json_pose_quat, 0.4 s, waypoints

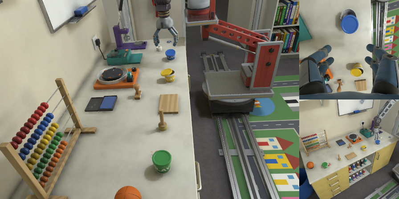R 499 461 150, 0 -1 -100, -98 19 0, 87, tips 18 -52 146, 18 51 147, -18 52 147, -18 -51 147. Base. Camera 420 1680 633, 15 -80 -58, -99 -10 -12
{"arm": {"position": [0.499, 0.461, 0.150], "rotation": [0.002, 0.637, -0.771, 0.003], "gripper": 0.087, "thumb": [0.018, -0.052, 0.146], "index": [0.018, 0.051, 0.147], "middle": [-0.018, 0.052, 0.147], "ring": [-0.018, -0.051, 0.147]}, "base": [0.000, 0.000, 0.000]}

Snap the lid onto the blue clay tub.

{"arm": {"position": [0.471, 0.395, 0.113], "rotation": [0.088, 0.630, -0.762, 0.119], "index": [0.018, 0.052, 0.147], "middle": [-0.018, 0.052, 0.146]}}
